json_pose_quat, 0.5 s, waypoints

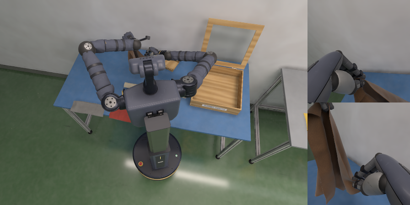R 584 -57 1128, 15 68 -71, 92 16 35, 0, tips 15 41 125, 22 52 126, 4 49 126, -13 47 122, -27 48 109. L 608 44 1296, 43 7 -90, -87 -26 -43, 0, tips 14 -40 124, 22 -51 126, 4 -49 125, -12 -47 122, -28 -49 110. Base. Camera -489 67 2341, 46 -7 -88, -21 -98 -4
{"right": {"position": [0.584, -0.057, 1.128], "rotation": [0.154, -0.548, -0.746, -0.345], "gripper": 0.000, "thumb": [0.015, 0.041, 0.125], "index": [0.022, 0.052, 0.126], "middle": [0.004, 0.049, 0.126], "ring": [-0.013, 0.047, 0.122], "little": [-0.027, 0.048, 0.109]}, "left": {"position": [0.608, 0.044, 1.296], "rotation": [0.161, -0.777, 0.589, -0.152], "gripper": 0.000, "thumb": [0.014, -0.040, 0.124], "index": [0.022, -0.051, 0.126], "middle": [0.004, -0.049, 0.125], "ring": [-0.012, -0.047, 0.122], "little": [-0.028, -0.049, 0.110]}, "base": [0.000, 0.000, 0.000]}

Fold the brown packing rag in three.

{"right": {"position": [0.588, -0.070, 1.150], "rotation": [0.076, -0.513, -0.803, -0.294], "thumb": [0.017, 0.060, 0.118], "index": [0.020, 0.039, 0.121], "middle": [0.005, 0.043, 0.123], "little": [-0.027, 0.049, 0.109]}, "left": {"position": [0.610, 0.049, 1.293], "rotation": [0.150, -0.686, 0.686, -0.189], "thumb": [0.017, -0.058, 0.117], "index": [0.020, -0.039, 0.121], "middle": [0.004, -0.045, 0.123]}}
